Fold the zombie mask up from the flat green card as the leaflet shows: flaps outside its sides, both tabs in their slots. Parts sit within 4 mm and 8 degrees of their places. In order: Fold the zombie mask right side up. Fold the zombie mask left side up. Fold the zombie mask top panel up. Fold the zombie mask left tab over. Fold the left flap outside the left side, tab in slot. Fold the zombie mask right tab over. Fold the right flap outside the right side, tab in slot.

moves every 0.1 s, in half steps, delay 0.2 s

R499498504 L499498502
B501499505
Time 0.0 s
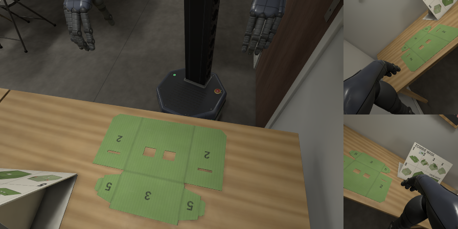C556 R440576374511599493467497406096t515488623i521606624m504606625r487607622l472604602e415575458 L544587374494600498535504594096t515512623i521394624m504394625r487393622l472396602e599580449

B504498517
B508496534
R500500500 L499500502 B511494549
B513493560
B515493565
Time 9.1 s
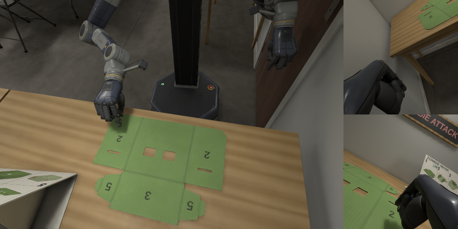C556 R442632334507579439483440422000t521544580i517547624m506543574r490540566l478539560e397625449 L575630387495600496498504600000t522456580i517454624m506456575r490460566l478461560e599623476

hold
hold
R499496504
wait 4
L494500493496500500500
L486502475490498503500e502502494
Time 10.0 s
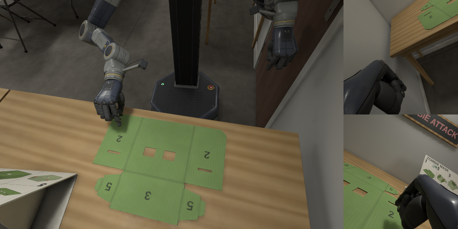C556 R442632335507579439483440422000t521544580i517547624m506543574r490540566l478539560e397625449 L575630387495600496498504600000t522456580i517454624m506456575r490460566l478461560e599623476

L474504456484496503500e508500486
L460504442475496503500e506500485
L441500435467500507500e504502484
L422494436462506509500e503502482
L405490445461512513500e503504480
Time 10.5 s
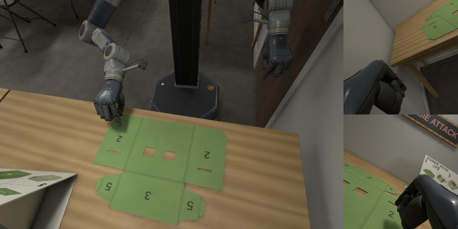C556 R442632335507579439483440422000t521544580i517547624m506543574r490540566l478539560e397625449 L568631375493598481495519598000t522456580i517454624m506456575r490460566l478461560e599624474

L397488461464518516500e503504482
L400486477468522516500e500504483
L414486491476520512500e501502487
L440490501484514509500e501500492
R501500503 L469494503492508505500e501500496
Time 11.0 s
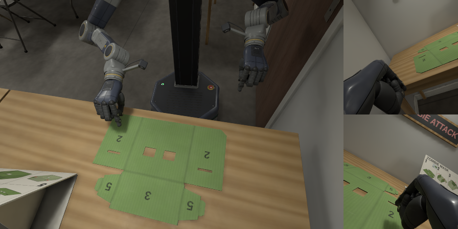C556 R442631335507579439483440422000t521544580i517547624m506543574r490540566l478539560e397625449 L540628362475585453506550587000t522456580i517454624m506456575r490460566l478461560e600624467

hold
hold
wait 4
L499498504
hold
hold
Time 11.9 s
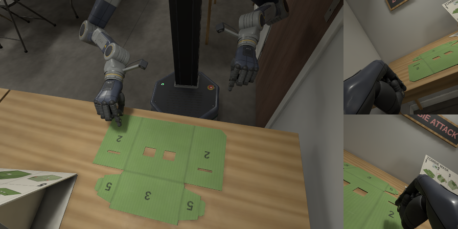C556 R442632335507579439483440422000t521544580i517547624m506543574r490540566l478539560e397625449 L536627362472582451507553585000t522456580i517454624m506456575r490460566l478461560e601624467

hold
hold
L503502499500498500500e503498497
L504508495499496497500e507494492
L506514489498494495500e510492485
L508516484498492493500e515492478
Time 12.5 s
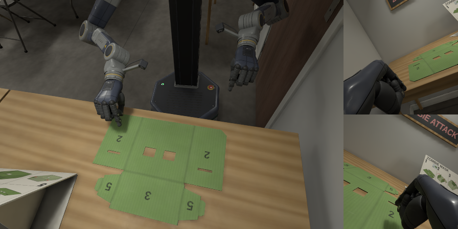C556 R442632335507579439483440422000t521544580i517547624m506543574r490540566l478539560e397625449 L536627362472582451507553585000t522456580i517454624m506456575r490460566l478461560e601624467

L510516480497490492500e516488470
L509514476491488490500e517484466
L506510474486490491500e519482462
L500502472482492491500e518482458
L494494472479494492500e517482455
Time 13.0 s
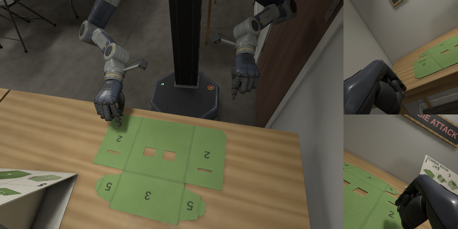C556 R442632335507579439483440422000t521544580i517547624m506543574r490540566l478539560e397625449 L539632356483582445503557582000t522456580i517454624m506456575r490460566l478461560e605621460

L487488473476498495500e513480454
L481482478474502496500e511480455
L472478483471506498500e508480456
L468476488473510498500e505482459
L469478492477510500500e503486465
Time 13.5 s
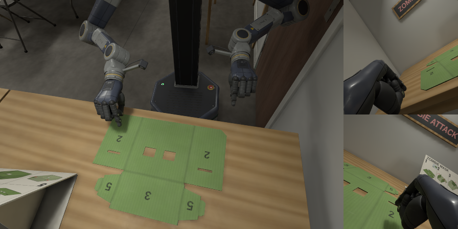C556 R442632335507579439483440422000t521544580i517547624m506543574r490540566l478539560e397625449 L536629348488569428505572569000t522456580i517454624m506456575r490460566l478461560e609615448

L471482498480510501500e501488470
L476486502487510501500e500492478
L485490501491506501500e501496485
L493494502
hold
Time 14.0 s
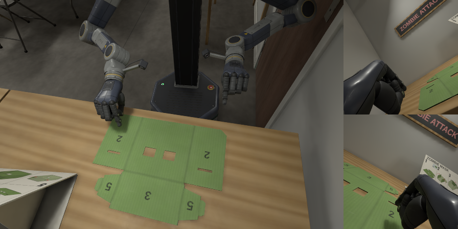C556 R442632335507579439483440422000t521544580i517547624m506543574r490540566l478539560e397625449 L528624346481555419511583554000t522456580i517454624m506456575r490460566l478461560e610611440

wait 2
L501496503
L500488506504494506500
L499476513508488514500e485522505
L495470524514482520500e476536508
L495472535522480521500e469544509
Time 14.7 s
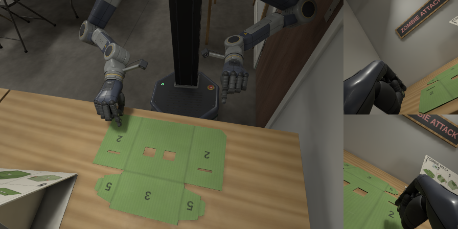C556 R442632335507579439483440422000t521544580i517547624m506543574r490540566l478539560e397625449 L527622346481555419508584554000t522456580i517454624m506456575r490460566l478461560e609612439

L494478543529484520500e466546511
L490488548530492516500e468542511
L486494548528498511500e471534508
L490496539521500508500e479524505
L494498521e489512502
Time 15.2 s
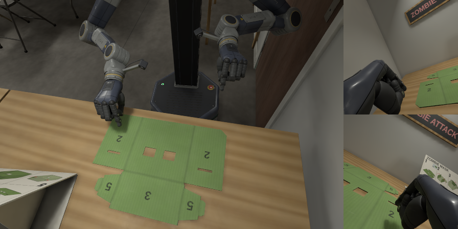C556 R442632335507579439483440422000t521544580i517547624m506543574r490540566l478539560e397625449 L526617356481568429486570570000t522456580i517454624m506456575r490460566l478461560e602622442

L497500507502500501500e496504500
Le498500499
hold
hold
L499498497499502497500
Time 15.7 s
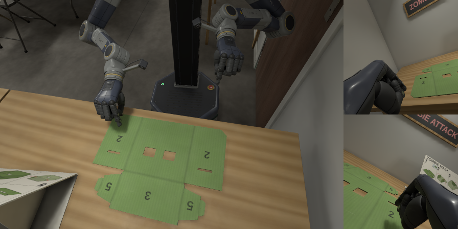C556 R442632335507579439483440422000t521544580i517547624m506543574r490540566l478539560e397625449 L524617361478574436484562577000t522456580i517454624m506456575r490460566l478461560e599626443

L492500486496506494500e492506499
L484504475490510488500e482516502
L481506471488510487500e480518501
L487504482491506490500e487510499
hold
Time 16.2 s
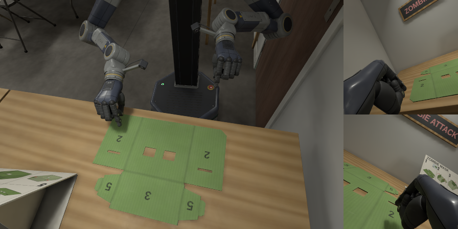C556 R442632335507579439483440422000t521544580i517547624m506543574r490540566l478539560e397625449 L521618356480572433493567574000t522456580i517454624m506456575r490460566l478461560e596628443

hold
hold
hold
L499500502
L495502502497504497500e493510512
L488502504491512490500e481522533
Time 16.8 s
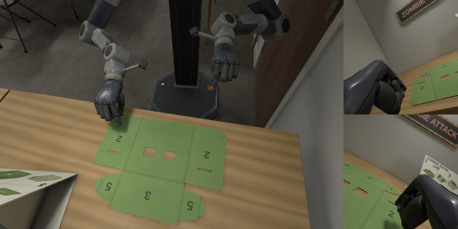C556 R442632335507579439483440422000t521544580i517547624m506543574r490540566l478539560e397625449 L521618356481571432495569573000t522456580i517454624m506456575r490460566l478461560e595628443

L479500505484516485500e468532550
L473492505479518483500e455536556
L469482503475518482500e448534553
L471476502474516484500e449530543
L478476502477512487500e461522530
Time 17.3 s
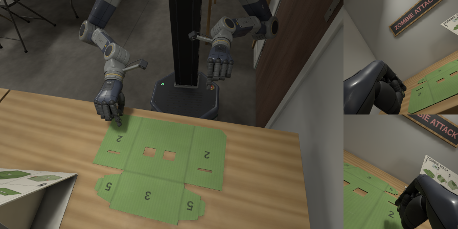C556 R442632335507579439483440422000t521544580i517547624m506543574r490540566l478539560e397625449 L515617356480564425512577563000t522456580i517454624m506456575r490460566l478461560e589635453

L489484502485506494500
hold
L501500503500500500500
L501500503
hold
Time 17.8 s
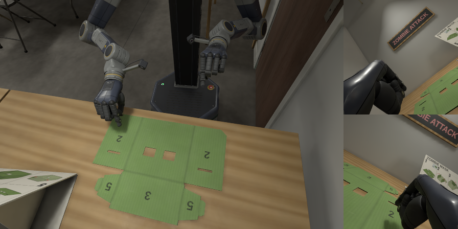C556 R442632335507579439483440422000t521544580i517547624m506543574r490540566l478539560e397625449 L511612356479554419522584550000t522456580i517454624m506456575r490460566l478461560e580639459

hold
L501504503502498501500
L503512503506498500500e490504509
L507522503511496500500e484506515
L507530505513494501500e478508517
L506538507517494500500e473510520
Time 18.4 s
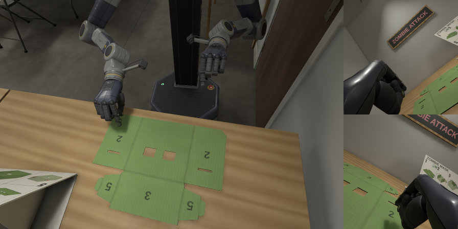C556 R442632335507579439483440422000t521544580i517547624m506543574r490540566l478539560e397625449 L512614356480556420522582552000t522456580i517454624m506456575r490460566l478461560e580640460

L503540508522496500500e467512520
L498540510523498500500e459512519
L491538512523500500500e453514516
L484534513523502502500e451514511
L477526510521506502500e447512503
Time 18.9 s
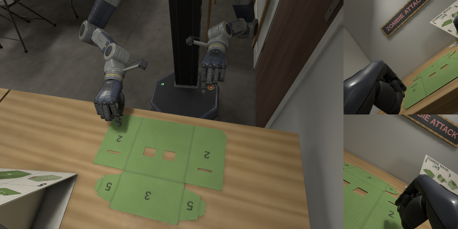C556 R442632335507579439483440422000t521544580i517547624m506543574r490540566l478539560e397625449 L513624357483569430519572567000t522456580i517454624m506456575r490460566l478461560e572642465

L473514509519510501500e446510496
L469502508515512501500e448510491
L468494505510514502500e453510484
L470486501506516500500e459508478
L472480500503518499500e464506476
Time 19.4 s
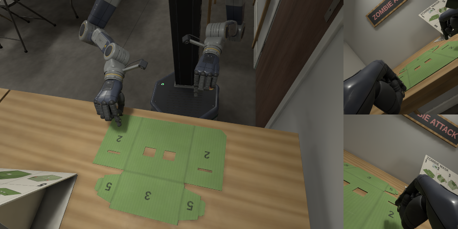C556 R442632335507579439483440422000t521544580i517547624m506543574r490540566l478539560e397625449 L506631360478580445523559577000t522456580i517454624m506456575r490460566l478461560e558645466

L475478499499518497500
L481478499497516497500
L485478501497516497500
L489480500494512498500
L494486500496508499500
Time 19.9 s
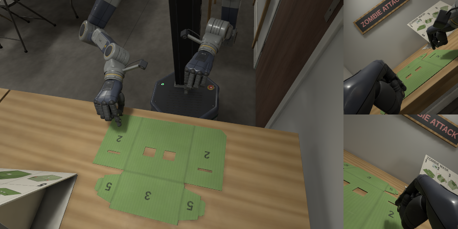C556 R442632335507579439483440422000t521544580i517547624m506543574r490540566l478539560e397625449 L498625360471582450537558573000t522456580i517454624m506456575r490460566l478461560e548647459

L498492499498504499500
L500496500498502499500
hold
hold
L496506483
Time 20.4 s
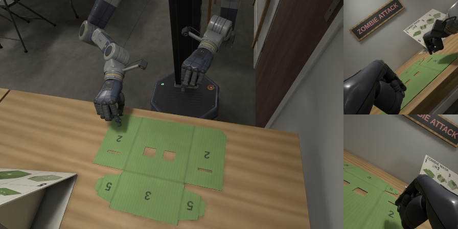C556 R442632335507579439483440422000t521544580i517547624m506543574r490540566l478539560e397625449 L496623359469581450542559569000t522456580i517454624m506456575r490460566l478461560e547647457

L490512460
L486516441
L484518430
L484522423500500500500
L481526420
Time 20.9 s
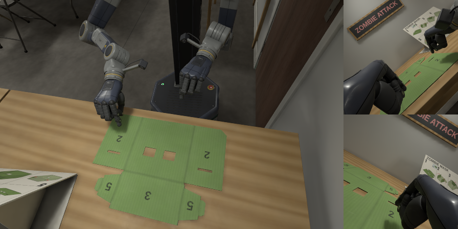C556 R442632335507579439483440422000t521544580i517547624m506543574r490540566l478539560e397625449 L494625352469581450542559569000t522456580i517454624m506456575r490460566l478461560e543647452

L483528425
L486528435
L489524449
L492520465
L496510483
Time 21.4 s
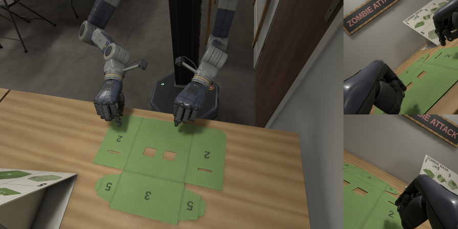C556 R442632335507579439483440422000t521544580i517547624m506543574r490540566l478539560e397625449 L489633331469581450543558569000t522456580i517454624m506456575r490460566l478461560e535644439

hold
L502498501
hold
hold
Re521520506
Re544542513
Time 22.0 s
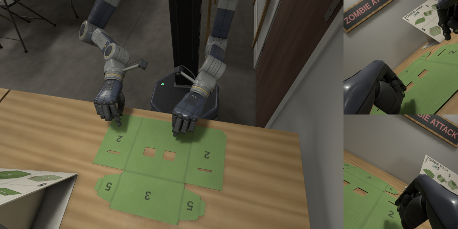C556 R442632335507579439483440422000t521544580i517547624m506543574r490540566l478539560e397625449 L488636326469581450542559569000t522456580i517454624m506456575r490460566l478461560e534643436

Re556546515
Re559542514
Re558536511
Re557532509
Re555528506
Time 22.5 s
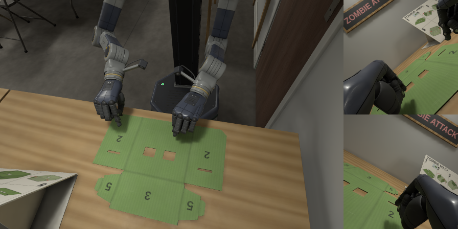C556 R442631335507579439483441421000t521544580i517547624m506543574r490540566l478539560e408634452 L488635326469581450542559569000t522456580i517454624m506456575r490460566l478461560e534643436

Re554522505
Re550518504
Re546514503
Re542512501
Re530508501
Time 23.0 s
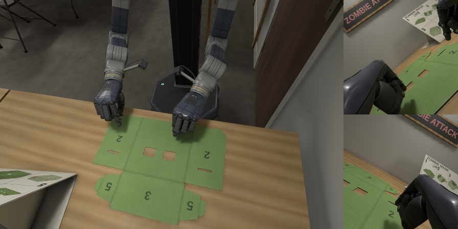C556 R442632335507579439483441421000t521544580i517547624m506543574r490540566l478539560e422641455 L488636326469581450542559569000t522456580i517454624m506456575r490460566l478461560e534643436

hold
hold
R499518502 L499514502
R499540502 L499528502
R501546503 L500532504
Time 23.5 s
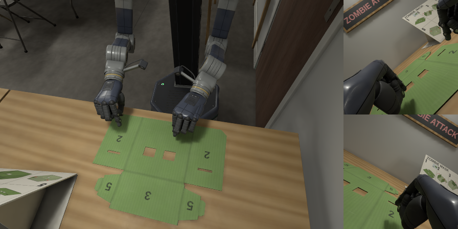C556 R442632335507579439483440421000t521544580i517547624m506543574r490540566l478539560e429643455 L488636326469581450542559569000t522456580i517454624m506456575r490460566l478461560e534643436

R501542503 L501526503
R501532503 L501520503
R500522500 L499516502
R500516500 L499514502
R501514503 L500514504
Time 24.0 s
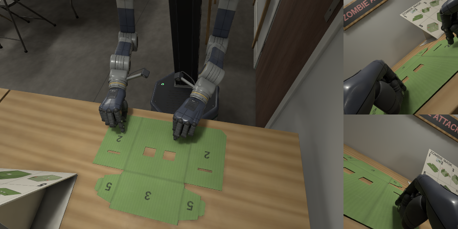C556 R442643335507579439483440422000t521544580i517547624m506543574r490540566l478539560e432645460 L488643326469581450542559569000t522456580i517454624m506456575r490460566l478461560e536644438

R502510511 L502514511i500498501
R506508519 L504512519
R507508526i500499500 L505510526503500499500
R509506533i501497499 L508508535i500503499
R512506541i501495498 L510508542i500504499
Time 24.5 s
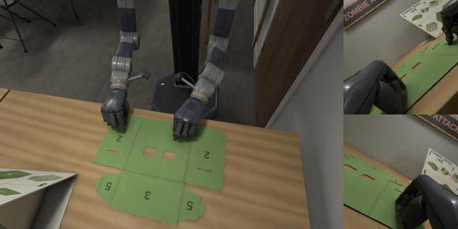C556 R442645337507578438483440422000t521544580i517551625m506543574r490540566l478539560e433645463 L489644328469580449542560569000t521456580i517447626m506456575r490460566l478461560e537644441

R513504545i501493498 L509506544i500505499
R513504545i501492498 L509506544i501507498
R512504543 L509506544i501508498
R510506540 L510506542i501508498
R510506536 L508506540i501509497
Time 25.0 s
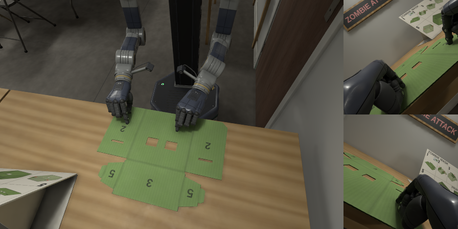C556 R445645347507578438483440422000t521544580i517552626m506543574r490540566l478539560e440647473 L491645337469580449542559569000t521456580i516445627m506456575r490460566l478461560e542646449

R509506531i501493498 L507508533i502510497
R508506524i501492497 L505508526i502510497
R503506514i501491497 Li502510497
R502506507i501491497 L500508506i502513495
Ri501492497 Li502513495
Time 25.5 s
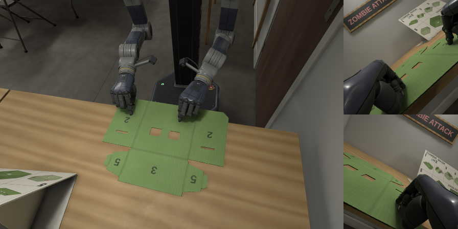C556 R447645355507578438483439422000t521544580i517551625m506543574r490540566l478539560e448646481 L493644346469580449542560569000t521456580i517448626m506456575r490460566l478461560e547647457

Li502513495
hold
L500510504i502512495
hold
hold
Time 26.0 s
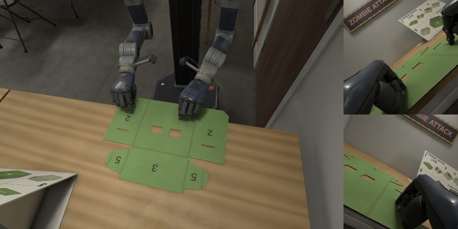C556 R447644356507578438483439422000t521544580i517549625m506543574r490540566l478539560e448646482 L493644347469580449542560569000t521456580i517452625m506456575r490460566l478461560e547647457

Re492500499
hold
Ri501492497
Re491500501 Li501511495
hold
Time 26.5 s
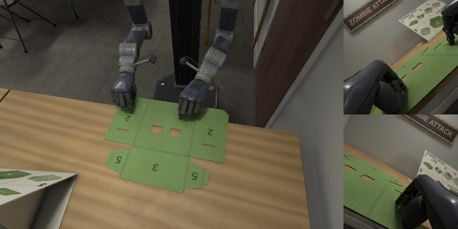C556 R447644356507578438483440422000t521544580i517548625m506543574r490540566l478539560e447646482 L493644347469580449542560569000t521456580i518453624m506456575r490460566l478461560e547647457

hold
Li502510496
Re489500500
R500502500503500499500
R501494498
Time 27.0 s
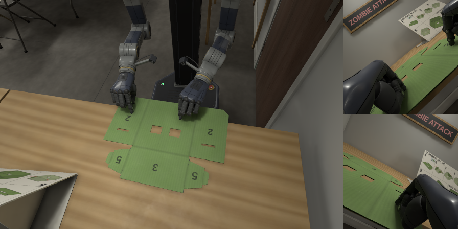C556 R447644356507578438483440422000t521544580i517548625m506543574r490540566l478539560e446646482 L493644347469580449542560569000t521456580i517453624m506456575r490460566l478461560e547647457

R499486504499508491500 L500512504503500499500i500509496
R498478512497516486500i501495498
R498478521494522481500i500501500 Li501508497
R499482525494526476500i500502501
R501488526494526476500i499504501 L501512503
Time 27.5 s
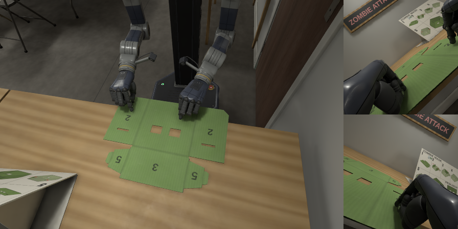C556 R446642357508577437475441424000t521544580i518543623m506543574r490540566l478539560e444646482 L493644347469580449541560569000t521456580i517453624m506456575r490460566l478461560e547647457

R503492527492526476500i499504502
R503496527492528476500 Li501508497
R502498529495528474500
R505496527495526474500
R505496527492526476500
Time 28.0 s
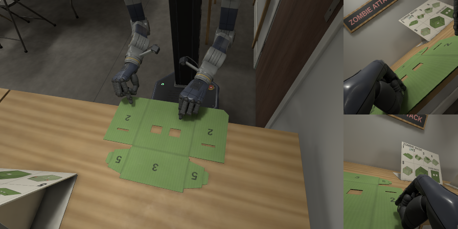C556 R447639364508571431445445437000t521544580i517547624m506543574r490540566l478539560e444645488 L493644347469580449541560569000t521456580i517453624m506456575r490460566l478461560e547647457

R505498527492526476500 Li501507497
R504502529494526476500
R504506529494526476500
R504508529492526476500
R504510529492528476500
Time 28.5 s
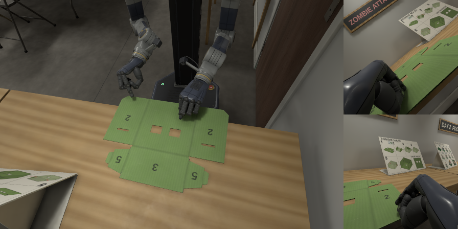C556 R447638371506565424420458457000t521544580i517548624m506543574r490540566l478539560e443644491 L493644347469580449541560569000t521456580i517454624m506456575r490460566l478461560e547647457

R504510529495528474500 Li500506498
R505514527495526474500
R504518523494526476500
R503528514494526476500 Li500506498
R500536506494526476500
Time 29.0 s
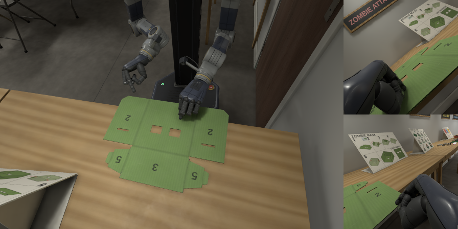C556 R448641378501559419404477482000t521544580i517548624m506543574r490540566l478539560e442645491 L493644347469580449541560569000t521456580i517453624m506456575r490460566l478461560e547647457

R499540497494524476500 Li500506498
R499538491495522479500 Li500505498
R495526474497516486500
R488512457498508493500
R487502450
